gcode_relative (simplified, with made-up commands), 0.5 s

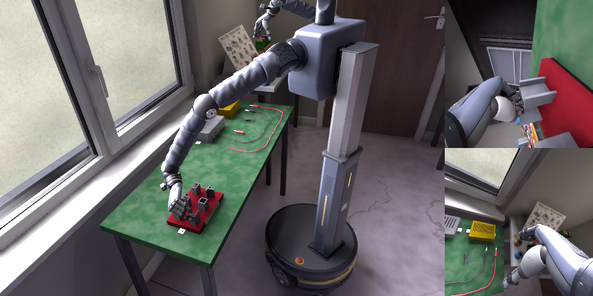R 556 -166 500, 0 0 -100, 100 0 0, 96, tips 15 -12 123, 21 106 124, 4 106 125, -13 107 122, -28 104 102. L 73 711 65, -75 -31 -59, 43 -90 -8, 0, tips 16 -39 124, 18 -52 126, 7 -45 63, -10 -43 56, -22 -42 51. Base. Camera -670 1060 892, 68 -49 -55, -62 -78 -8

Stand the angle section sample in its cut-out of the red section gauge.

T2 G91 G1 X-0.3 Y-0.8 Z-8.5 A-0.4 B-0.1 C0.1 S0.0
